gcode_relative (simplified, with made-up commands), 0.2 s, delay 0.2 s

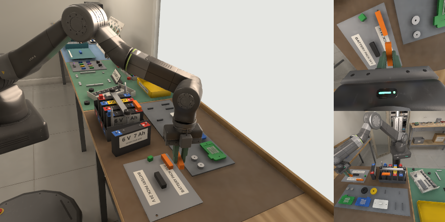R 422 -614 937, 0 1 -100, 88 -48 0, 15. Base. Camera -27 -1010 1433, 60 64 -48, 75 -66 8

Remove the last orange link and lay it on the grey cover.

G91 G1 X-0.6 Y-0.4 Z-18.8 A0.0 B0.0 C0.0 S0.0
